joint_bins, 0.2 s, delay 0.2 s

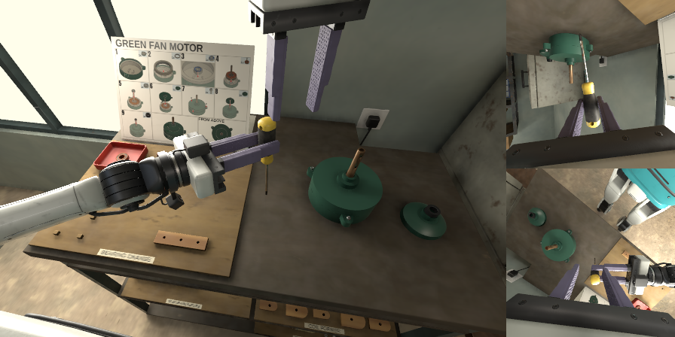R joints 113 4 -88 68 -71 101 -146, 469 21 320, 0 0 -100, -54 84 0, 56. L joints 26 57 -49 125 -159 10 -138, 495 63 213, 65 -75 -10, 74 66 -13, 33. Torso joints 368. Base. Head 12 49. Camera 146 16 534, 64 14 -75, 21 -98 0

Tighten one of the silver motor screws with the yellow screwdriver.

128 128 128 128 128 128 128 111 136 127 119 127 128 124 124 1 128 128 128 128 128 128
